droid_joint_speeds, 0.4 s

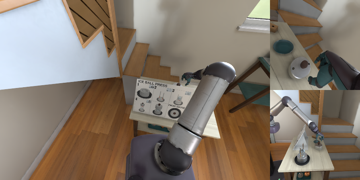R joints 34 59 -1 68 49 36 -83, 648 -290 135, 0 0 -100, 98 21 0, 32, tips 15 15 124, 15 80 125, 6 44 75, -10 40 66, -22 39 60. Torso joints 762. Base. Camera 17 153 840, 60 1 -80, 2 -100 0

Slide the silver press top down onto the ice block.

[-0.02, 0.05, 0.05, -0.03, -0.03, 0.02, -0.07, 0.66, 0.000, 0.000, 0.000, 0.000, 0.000, 0.000, 0.000, 0.000, 0.000, 0.000, 0.000, 0.000, 0.000, 0.000, 0.000, 0.000, 0.000, 0.000, 0.000]
